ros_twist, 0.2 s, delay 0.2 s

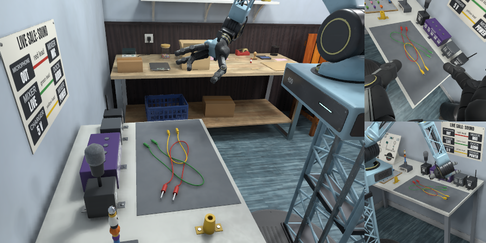R 432 -317 276, 54 62 -57, 83 -49 26, 92, tips 0 -65 176, 30 124 156, 0 51 178, -30 124 156. Base. Camera 544 669 572, -4 -88 -48, -100 2 3

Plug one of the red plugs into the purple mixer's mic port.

twist: {linear: {x: 0.054, y: 0.136, z: -0.081}, angular: {x: -0.50, y: -0.08, z: 0.99}}
gripper: {position: 0.063}
thumb: {thumb_x: 0.000, thumb_y: 0.023, thumb_z: 0.001}
index: {index_x: 0.000, index_y: 0.000, index_z: 0.000}
middle: {middle_x: 0.000, middle_y: -0.033, middle_z: -0.037}
ring: {ring_x: 0.000, ring_y: 0.000, ring_z: 0.000}
cmd_vel: {linear: {x: 0.000, y: 0.000}, angular: {z: 0.00}}
